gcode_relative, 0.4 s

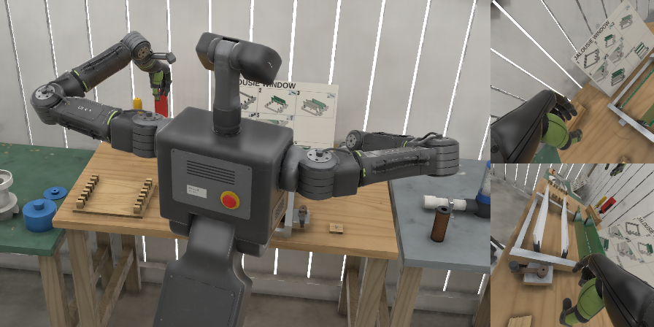R 411 -142 95, 0 1 -100, 19 98 1, 38, tips 16 14 110, 15 90 126, 6 44 74, -10 40 66, -22 39 60. L 420 395 302, 0 0 -100, -100 0 0, 26, tips 15 -26 125, 21 -67 125, 4 -67 125, -13 -68 122, -28 -70 109. Base. Camera -1128 -482 1134, 80 30 -52, 37 -93 3

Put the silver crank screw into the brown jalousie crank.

T1 G91 G1 X12.3 Y-6.7 Z-45.3 A0.0 B-0.4 C-3.3 S14.0
T1 M100 (thumb) 0.8 9.9 -0.1
T1 M100 (index) 1.2 -15.9 -12.8
T2 G91 G1 X0.0 Y0.0 Z0.0 A0.0 B0.0 C0.0 S25.9
